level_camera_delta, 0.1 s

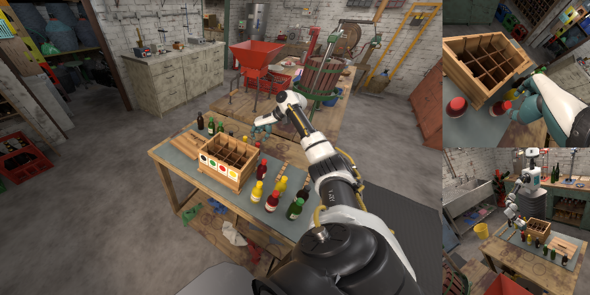R 190 490 613, 0 100 0, -94 0 34, 18, tips 15 24 125, 16 70 125, 6 43 74, -10 40 66, -21 39 60. Base. Head -35 40. Camera 664, 1 67 74, 100 -1 0

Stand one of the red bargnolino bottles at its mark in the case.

R500506501500500500501t500500500i500499500m500501500r500500500l500500500 B500500500
